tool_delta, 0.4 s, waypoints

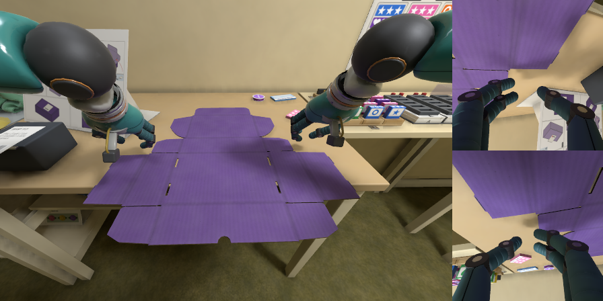R 208 228 360, 3 85 53, -99 -3 11, 17, tips 0 -17 145, 12 17 147, -12 16 147. L -227 221 324, -28 79 54, -96 -19 -22, 30, tips 0 23 145, 12 -27 147, -12 -22 147. Base. Head 0 38. Camera 1041, 0 62 79, 100 0 0

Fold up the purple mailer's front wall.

R483578494515528546498t500501500i500497499m500499500 L577511427541504456501t500501500i500504500m500499500 B500500500 E500499
